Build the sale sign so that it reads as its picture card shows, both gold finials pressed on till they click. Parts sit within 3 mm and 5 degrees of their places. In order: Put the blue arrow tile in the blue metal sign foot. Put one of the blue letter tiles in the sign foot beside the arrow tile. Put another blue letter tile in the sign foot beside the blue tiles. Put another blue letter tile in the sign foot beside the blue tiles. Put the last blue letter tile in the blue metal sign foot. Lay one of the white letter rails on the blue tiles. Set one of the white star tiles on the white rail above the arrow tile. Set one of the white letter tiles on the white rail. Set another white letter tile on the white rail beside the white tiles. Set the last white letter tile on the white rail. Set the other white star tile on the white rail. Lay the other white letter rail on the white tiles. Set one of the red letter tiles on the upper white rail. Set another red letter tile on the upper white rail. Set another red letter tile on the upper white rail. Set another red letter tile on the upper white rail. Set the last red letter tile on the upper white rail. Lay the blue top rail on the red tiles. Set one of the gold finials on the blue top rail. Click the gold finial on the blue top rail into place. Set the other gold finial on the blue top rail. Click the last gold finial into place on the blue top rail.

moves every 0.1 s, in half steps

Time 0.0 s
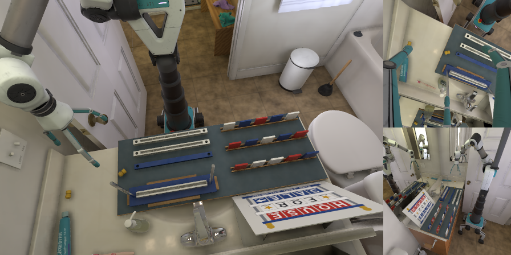C562 R408650321500600500600500505175t500404700i583548700m417548700e451529388

R503498503
R503500503t500506500i495497500m505497500
R501504503t500512500i490494500m510494500
R501504503t500512500i490494500m510494500
R501502503t500511500i491495500m509495500
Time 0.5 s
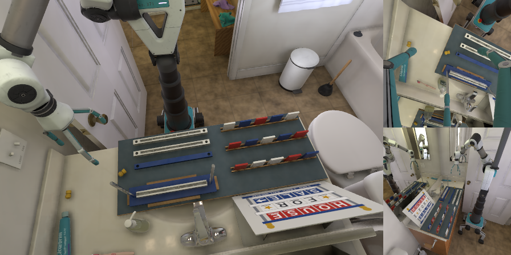C562 R408650321500600500600500505156t500415700i573542700m427542700e450529388

Rt500511500i490495500m510495500
Rt500511500i491495500m509495500
Rt500511500i491495500m509495500
Rt500511500i491494500m509494500
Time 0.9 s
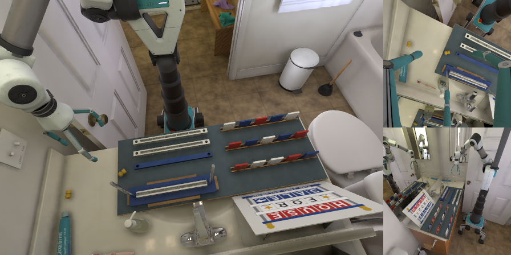C562 R408651321500600500600500505130t500430700i562536700m438536700e450529388

Rt500511500i491494500m509494500
Rt500511500i490494500m510494500
R503496503t500511500i490495500m510495500
R503494503t500511500i490495500m510495500
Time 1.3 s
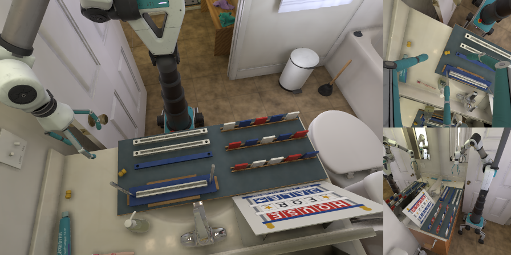C562 R408651321500600500600500505100t500444700i550529700m450529700e450529388

Rt500512500i490494500m510494500
Rt500512500i490494500m510494500
Rt500512500i490494500m510494500
Rt500512500i489494500m511494500
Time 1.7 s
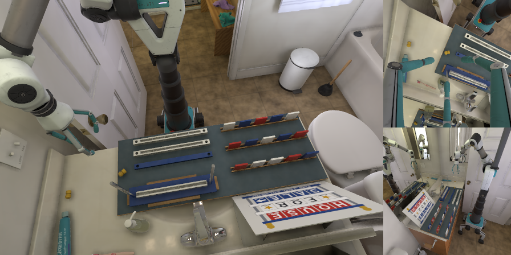C562 R408650321500600500600500505071t500460700i537521700m463521700e451529388

Rt500512500i489494500m511494500
Rt500513500i489494500m511494500
Rt500511500i489494500m511494500
R503490503t500506500i495497500m505497500e497496495
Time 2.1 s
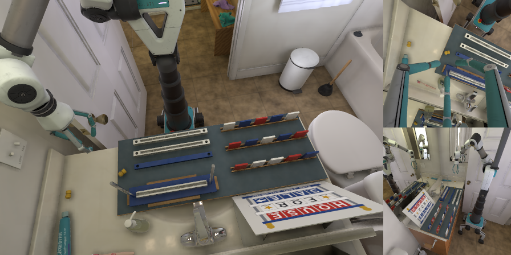C562 R408650321500600500600500505039t500477700i523514700m477514700e451529388

R503476503t500503500i495497500m505497500e497482495
R503458503t500506498i493496498m507496498e497464497
R503442503t500501500i499499500m501499500e498452499
R503436503t500499500i500499500m500499500e498448499
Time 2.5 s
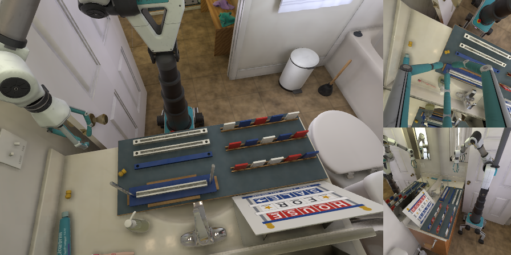C562 R408644321500600500600500505024t500482699i516510699m484510699e451524388

R501438503e499450497
R501446503e496452494
R501450503e496452494
R503452503e494452492
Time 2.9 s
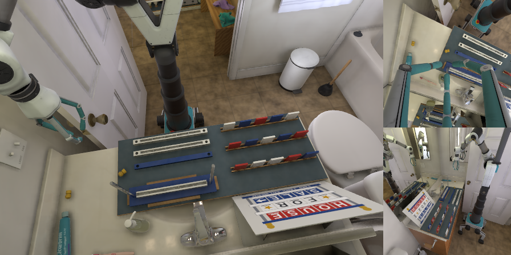C562 R408635321500600500600500505028t500480699i518510699m482510699e451514389

R503462503e493454489
R503476503
hold
hold
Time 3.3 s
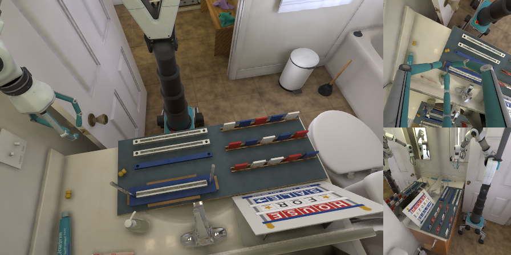C562 R408630321500600500600500505028t500480699i518510699m482510699e451508388

hold
hold
hold
hold
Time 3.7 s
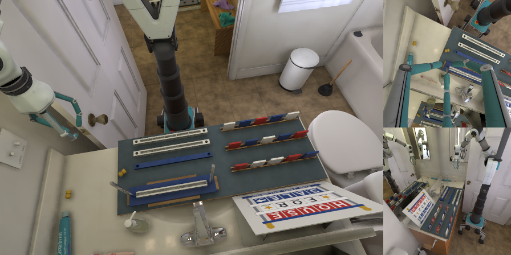C562 R408629321500600500600500505028t500480699i518510699m482510699e451508388

B500506504
B499516511
B497528518
B496538525
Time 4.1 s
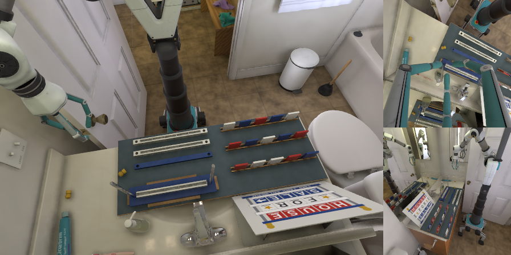C562 R419630320501600500600499509028t500480699i518510699m482510699e460509389

B495548531
B494555537
B493559541
B493562543
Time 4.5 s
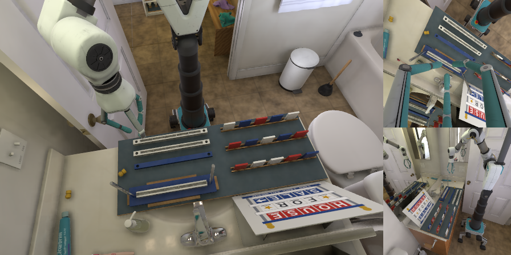C562 R462629321500600500598500520028t500480699i518510699m482510699e490509394

B492564544
B492564544
B492561542
B493557539
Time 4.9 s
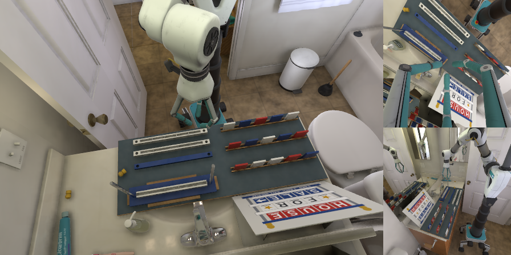C562 R505629327500600500594500533028t500480699i518510699m482510699e523509402

B494551535
B496544530
B497535524
R493500499 B497525517
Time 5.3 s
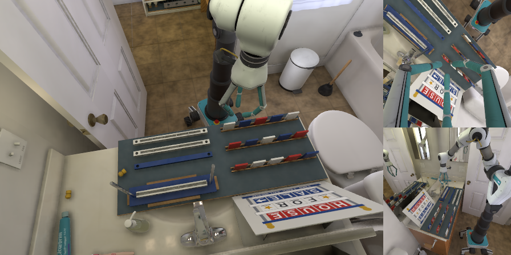C562 R534629334500600500591500541028t500480699i518510699m482510699e546508411

B498514510
hold
hold
hold
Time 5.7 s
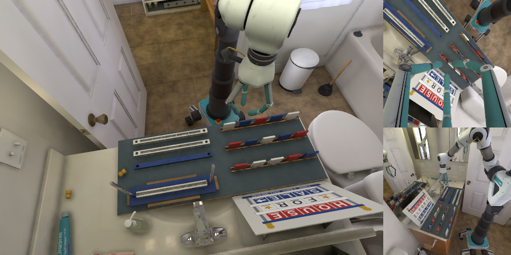C562 R535630335500600500591500542028t500480699i518510699m482510699e549508412

hold
hold
hold
R492500501498496506500 B500500500
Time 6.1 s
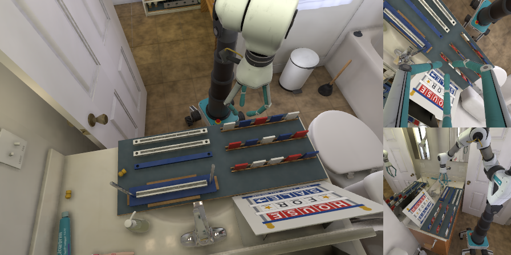C562 R535630335500600500591500542028t500480699i518510699m482510699e550508413

R471504494494490513500e501504493
R444508486489482522500e497502492
R427510480487476528500e497502492
R422510478484472531500e501502493
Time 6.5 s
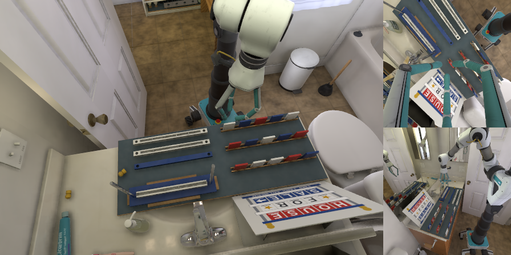C562 R524631331487599493585514551028t500480699i518510699m482510699e550509412

R420510477483470533500e504504493
R420510477481470534500e498502490
R421510475481472534500e486498486
R424506475483472533500e485498484
